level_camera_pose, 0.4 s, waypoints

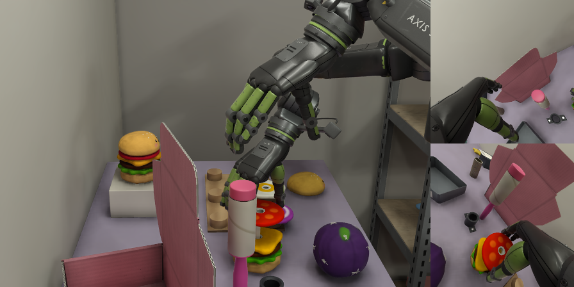R 90 497 909, -1 100 0, -76 -1 -65, 91, tips 15 -8 124, 21 98 126, 4 97 125, -13 94 122, -28 104 102. L 83 261 690, 0 100 0, 97 0 26, 96, tips 15 12 123, 21 -106 124, 4 -106 125, -13 -107 122, -28 -104 102. Base. Camera 611, 0 37 93, 100 -1 0
R523624477499600500424499435091t500500500i500500500m500500500r500500500l500500500 L521565423500600500597500526096t500500500i500500500m500500500r500500500l500500500 B500500500

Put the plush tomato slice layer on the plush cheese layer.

R523625477499600499424499435076t500518503i500494501m500493500l500501499
